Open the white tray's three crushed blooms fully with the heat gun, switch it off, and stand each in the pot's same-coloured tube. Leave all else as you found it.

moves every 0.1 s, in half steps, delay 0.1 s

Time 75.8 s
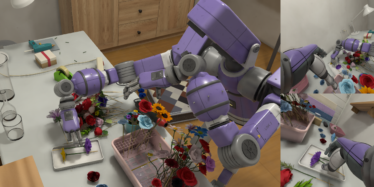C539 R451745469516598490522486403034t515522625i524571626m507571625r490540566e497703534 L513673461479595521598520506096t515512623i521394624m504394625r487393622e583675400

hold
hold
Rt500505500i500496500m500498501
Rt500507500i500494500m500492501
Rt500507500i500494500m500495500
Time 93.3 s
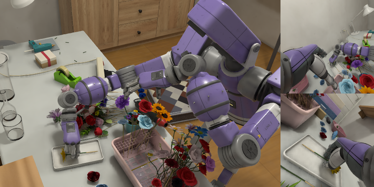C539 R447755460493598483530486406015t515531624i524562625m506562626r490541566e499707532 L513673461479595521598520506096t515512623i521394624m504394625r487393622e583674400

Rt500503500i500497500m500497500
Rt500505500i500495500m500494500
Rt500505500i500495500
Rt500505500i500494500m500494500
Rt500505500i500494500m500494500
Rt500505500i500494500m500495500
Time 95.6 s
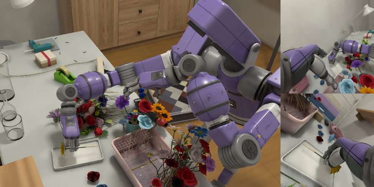C539 R447746460493598483530486406001t515538624i524554626m506554626r490541564e498705533 L513673461479595521598520506096t515512623i521394624m504394625r487393622e583674400

R492482504495508509500
R488470509490514516500e505498546
R483460511486518522500
R481452512482520526500
R481450512482520526500
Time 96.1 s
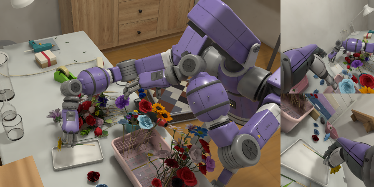C539 R444740461480596478523483404001t515538624i524554626m506554626r490541564e499705542 L513673461479595521598520506096t515512623i521394624m504394625r487393622e583675400

R481450512482520526500t499502499
R481450512482520526500
R479450512482522526500
R479450512482522526500
R480452510482520526500
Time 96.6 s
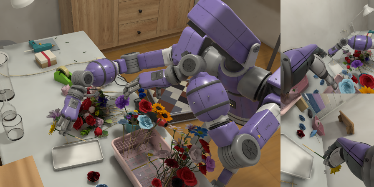C539 R437726464454583470509471405001t514538624i524554625m506554626r490541564e503704556 L513673461479595521598520506096t515512623i521394624m504394625r487393622e583675400

R480452510482520527500
R480450510482522527500
R480452510484522526500
R480452510484522526500
R481454510482520527500
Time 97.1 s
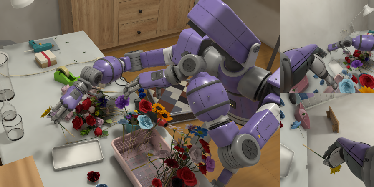C539 R431712467430564469500457410001t514538624i524554625m506554626r490541564e507706561 L513673461479595521598520506096t515512623i521394624m504394625r487393622e583675400

R491458520484518528500
R507464534490514528500
R532468554493510531500
R552476569497504531500
R563480580499500532500
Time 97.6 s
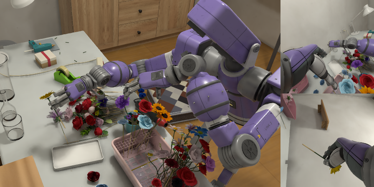C539 R431700474412540474500446416001t514538624i524554625m506554626r490541564e517717561 L513673460479595521598520506096t515512623i521394624m504394625r487393622e583675400

R567482581501500532500
R570484582501500534500
R567482581501500534500
R567482581501500532500
R568484584501500532500
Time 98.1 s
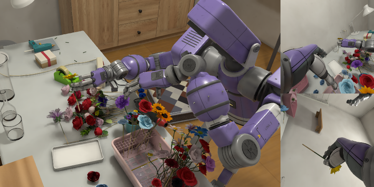C539 R448694496404512474517448416001t514538624i524554625m506554626r490541564e540716582 L513673461479595521598520506096t515512623i521394624m504394625r487393622e583675400

R568484584501500534500t501502500
R566482583501500534500e592452546
R564482582499500532500
R565486579499498532500
R570500561503496527500
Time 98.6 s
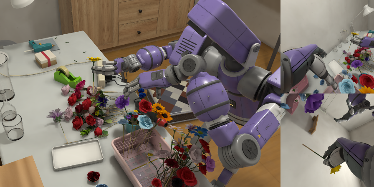C539 R466688518405483473531456416001t515538624i524554625m506554626r490541564e564705596 L513673461479595521598520506096t515512623i521394624m504394625r487393622e583674400

R575514540508494518500
R580532514516490510500
R586546492520486505500
R588554480521484501500
R586556478520484499500e536448506
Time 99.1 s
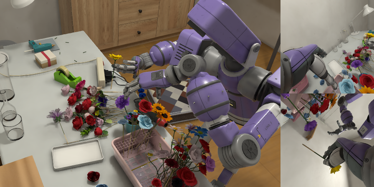C539 R488692526411473463544471415001t515538624i524554625m506554626r490541564e583694599 L513673461479595521598520506096t515512623i521394624m504394625r487393622e583674400

R586556478520484499500
R582554478520484499500
R566548483517488500500
R543538486511492500500
R522528491507494498500
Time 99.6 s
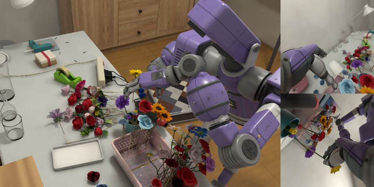C539 R510706520417480448555486418001t515538624i524554625m506554626r490541564e592682599 L513673461479595521598520506096t515512623i521394624m504394625r487393622e583675400

R508516496
R498508499
R498502499
hold
hold
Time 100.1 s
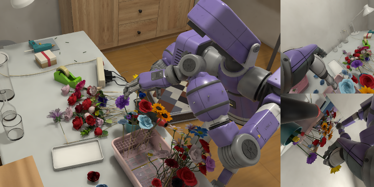C539 R512710519418483445557488419001t515538624i524554625m506554626r490541564e592682599 L513673461479595521598520506096t515512623i521394624m504394625r487393622e583675400

hold
R501506498
R499512496
R498520495499500497500
R498526495
R498530493
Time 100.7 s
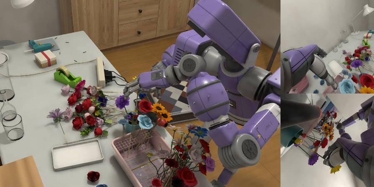C539 R512713518418483445557487419001t515538624i524554625m506554626r490541564e591684599 L513673461479595521598520506096t515512623i521394624m504394625r487393622e583675400

R499532491
R498532493
R498532493
R498532493
R500532494
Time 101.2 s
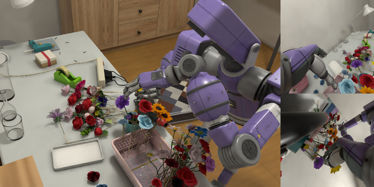C539 R512722516418483445557487419001t515538624i524554625m506554626r490541564e589691598 L513673461479595521598520506096t515512623i521394624m504394625r487393622e583675400

R499526496
R499518496
R499510497
hold
hold
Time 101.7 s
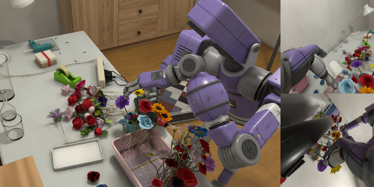C539 R512727515418483445557487419001t515538624i524554625m506554626r490541564e588695597 L513673461479595521598520506096t515512623i521394624m504394625r487393622e583675400

hold
Rt500501500i500499500
Rt500501500i500499500m500500501
Rt500499500i500501500m500501500
Rt500498500i500502500m500502500
Rt500497500i500503500m500503500
Rt500497500i500504500m500504500
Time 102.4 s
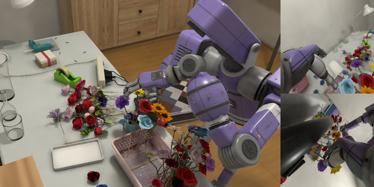C539 R512727515418483445557487419004t514536625i524555626m506555626r490541564e587695597 L513673461479595521598520506096t515512623i521394624m504394625r487393622e583675400

Rt500492500i500509500m500510500r500500501
Rt501494500r500500502
hold
hold
hold
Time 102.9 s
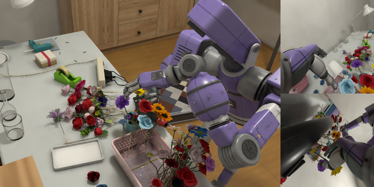C539 R512727515418483445557487419021t515529625i524565626m506565626r490541565e587695597 L513673461479595521598520506096t515512623i521394624m504394625r487393622e583675400

hold
R505500504e499494502
R512500508e505486504
R524502515t500495500i500505500m500504500
R538502524t500490500i500510500m500510500
R548496532t500488500i500512500m500512500
R556488539
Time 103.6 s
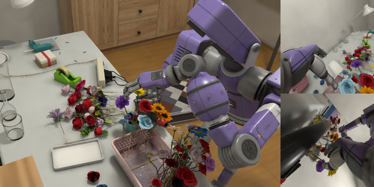C539 R516727518418483445557487419029t515525625i524569626m507569626r490541565e591691597 L513673461479595521598520506096t515512623i521394624m504394625r487393622e583675400

R562480541
R566474542
R557474535
R540480525
R522488516
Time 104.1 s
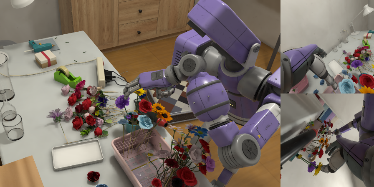C539 R532722529418484445557487419046t515516625i524577626m507578626r490541565e604676595 L513673461479595521598520506096t515512623i521394624m504394625r487393622e583675400

hold
hold
hold
hold
hold
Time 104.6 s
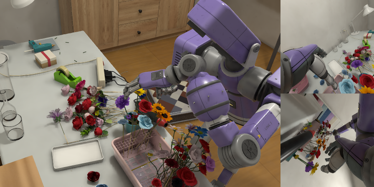C539 R535720531418483445557487419046t515516625i524577626m507578626r490541565e605673594 L513673461479595521598520506096t515512623i521394624m504394625r487393622e583675400

hold
hold
hold
hold
hold
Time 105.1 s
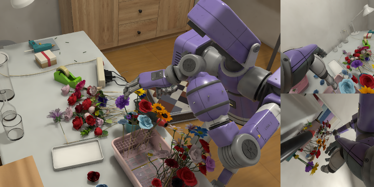C539 R535720531418483445557487419046t515516625i524577626m507578626r490541565e605674594 L513673461479595521598520506096t515512623i521394624m504394625r487393622e583674400

hold
hold
hold
hold
hold
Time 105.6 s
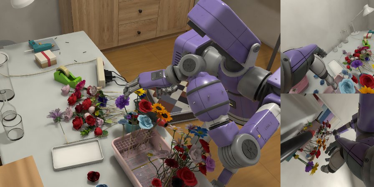C539 R535720531418483445557487419046t515516625i524577626m507578626r490541565e605674594 L513673461479595521598520506096t515512623i521394624m504394625r487393622e583674400

done
